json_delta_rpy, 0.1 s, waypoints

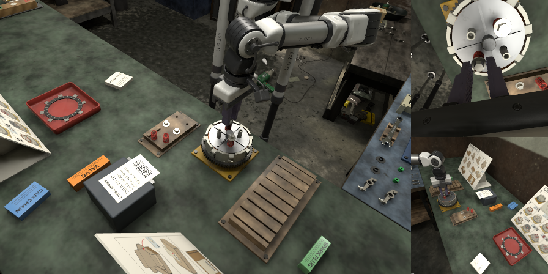R 675 56 119, 0 0 -100, 93 -37 0, 21. Base. Camera 1192 152 610, -64 -20 -74, -36 93 7

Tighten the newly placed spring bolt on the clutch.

{"arm": {"position": {"x": 0.0, "y": -0.5, "z": -0.4}, "rotation": {"roll": -0.1, "pitch": 0.0, "yaw": 19.2}, "grip": 0.00}, "base": {"forward": -0.3, "left": 0.2, "turn_left": 0.0}}
